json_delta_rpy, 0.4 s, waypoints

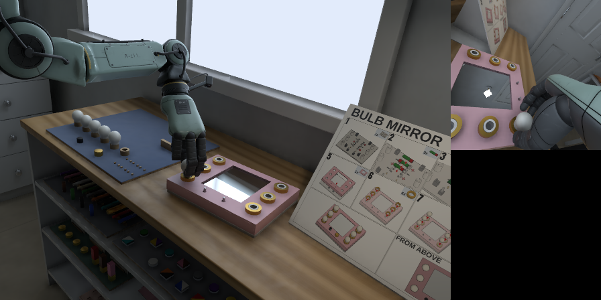R 532 -141 77, 0 0 -100, -44 -90 1, 41, tips 19 26 149, 31 86 150, 8 85 150, -13 50 75. Base. Camera -21 -716 498, 69 58 -43, 67 -74 9

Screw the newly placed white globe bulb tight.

{"arm": {"position": {"x": -0.2, "y": 0.0, "z": 0.0}, "rotation": {"roll": 0.4, "pitch": 0.0, "yaw": 22.0}, "thumb": {"thumb_x": 0.1, "thumb_y": 0.2, "thumb_z": 0.0}, "index": {"index_x": -0.2, "index_y": -0.1, "index_z": 0.0}, "middle": {"middle_x": 0.0, "middle_y": 0.1, "middle_z": 0.0}, "ring": {"ring_x": 0.0, "ring_y": -0.6, "ring_z": 4.4}}}
